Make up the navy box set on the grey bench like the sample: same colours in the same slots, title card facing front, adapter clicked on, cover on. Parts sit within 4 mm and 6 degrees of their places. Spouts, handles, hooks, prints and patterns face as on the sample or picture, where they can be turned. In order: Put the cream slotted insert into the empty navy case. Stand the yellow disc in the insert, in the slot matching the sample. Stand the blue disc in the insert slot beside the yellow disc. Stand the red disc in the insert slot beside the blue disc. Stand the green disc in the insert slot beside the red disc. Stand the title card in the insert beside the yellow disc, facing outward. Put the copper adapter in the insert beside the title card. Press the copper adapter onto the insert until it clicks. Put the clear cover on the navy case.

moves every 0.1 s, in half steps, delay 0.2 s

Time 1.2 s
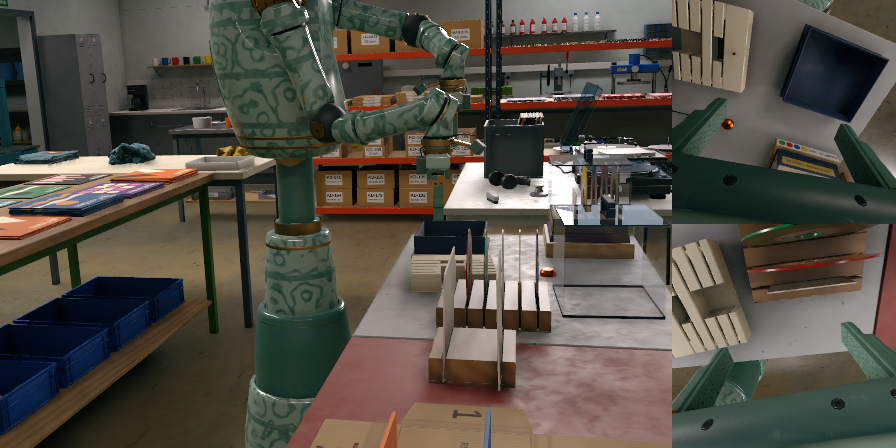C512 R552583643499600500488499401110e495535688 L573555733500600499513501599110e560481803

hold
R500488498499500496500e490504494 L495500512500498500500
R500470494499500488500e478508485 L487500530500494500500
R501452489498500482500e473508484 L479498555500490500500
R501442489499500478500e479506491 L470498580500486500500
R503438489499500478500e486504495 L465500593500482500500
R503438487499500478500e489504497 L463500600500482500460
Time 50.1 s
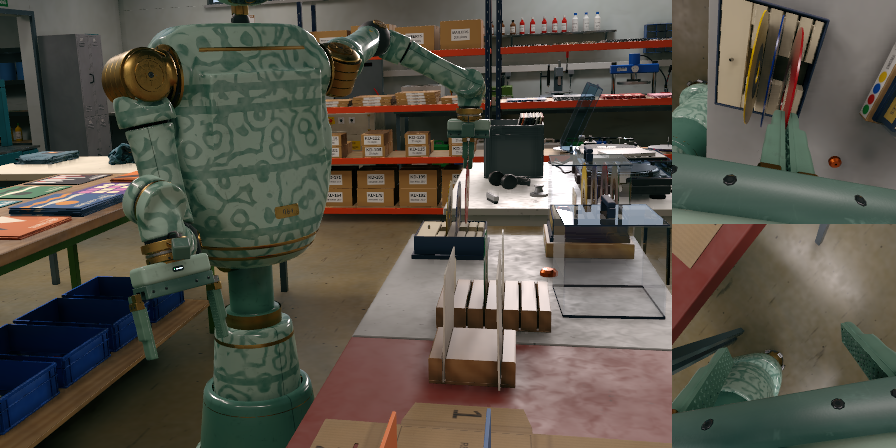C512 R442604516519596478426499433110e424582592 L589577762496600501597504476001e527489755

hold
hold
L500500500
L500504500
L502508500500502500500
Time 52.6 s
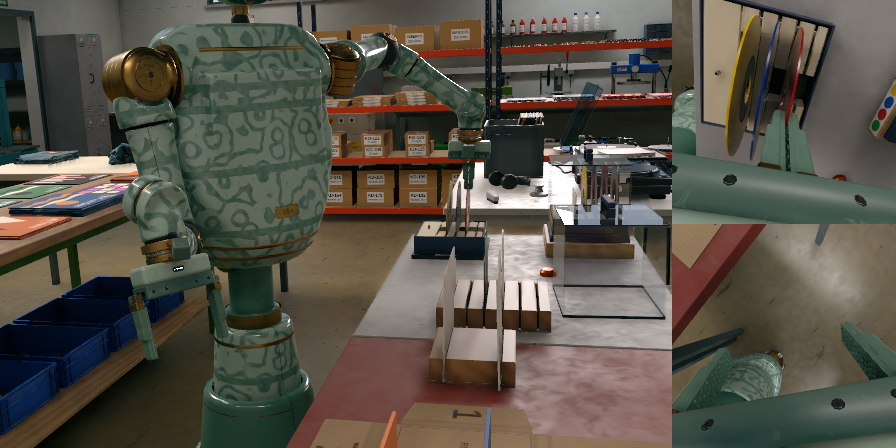C512 R442604516519596478426499433110e424582593 L589590763497600501597503476001e531494754

L500500500
hold
hold
hold
hold
hold
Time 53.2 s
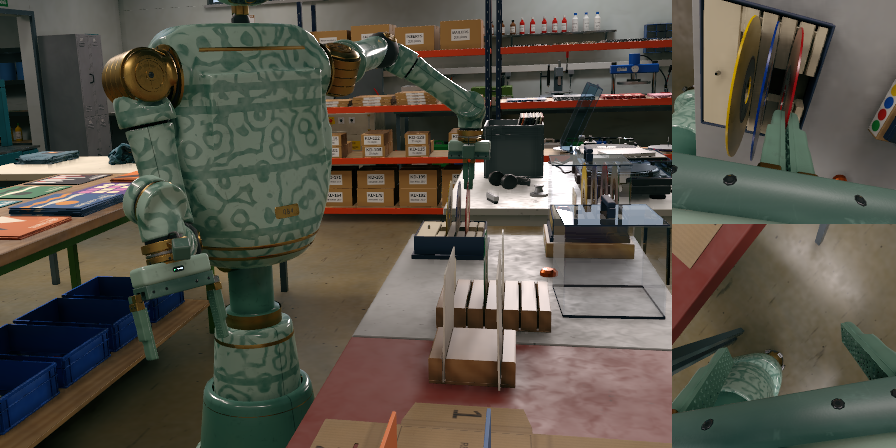C512 R442604516519596478426499433110e424582593 L589590763497600501597503476001e531494754

L500500500500500500517
hold
hold
hold
L500496498
L500480498
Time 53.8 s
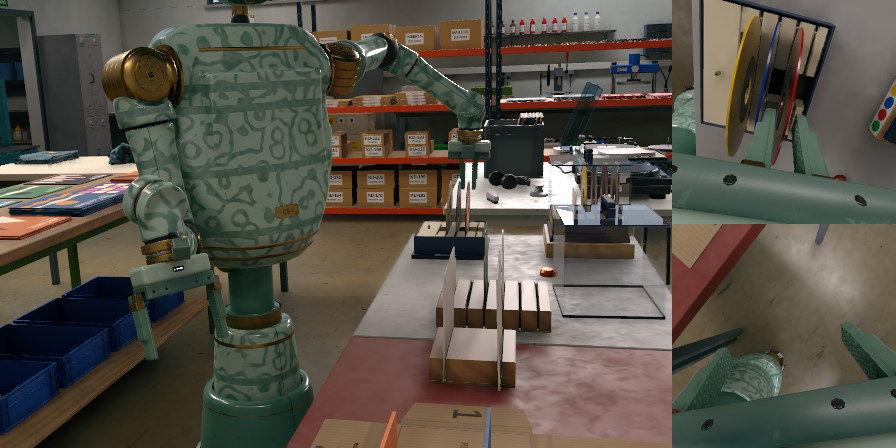C512 R442604516519596478426499433110e424582593 L589590763497600501597503476018e531495754

L500460498
L497444495
L496438483
L494452460
L494472435
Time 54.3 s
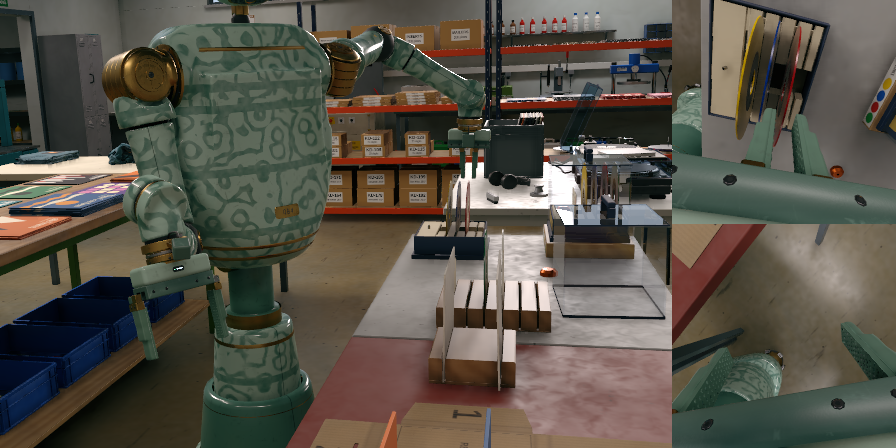C512 R442604516519596478426499433110e424582593 L589578761497600502597503475018e527488755

L493488413
L489498400
L488502394
L488502394498500499500e517494492
L488502396
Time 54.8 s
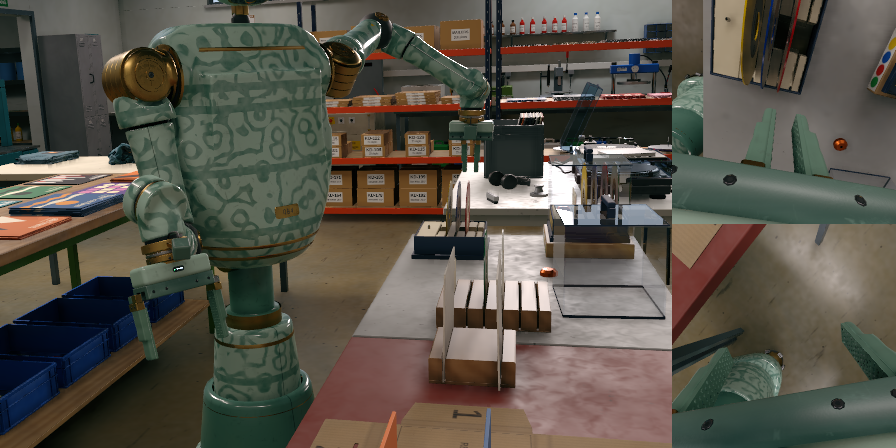C512 R442604516519596478425499433110e424582593 L586575737497600502597503476018e528481752

L488502396
L488502394
L490502393
L490502393
L488502394e550532479
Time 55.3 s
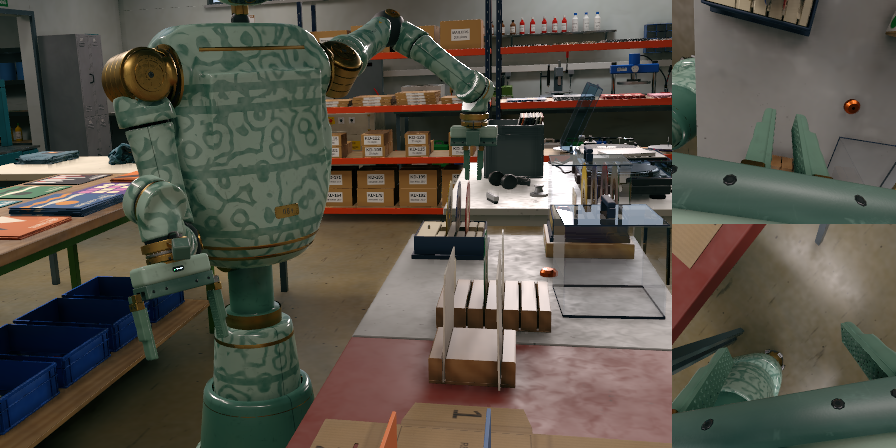C512 R442604516519596478425499433110e424581593 L583576708498600501597502475018e538482748

L488502396
L490502395
L488504394
L488504394500498498500
L488502394
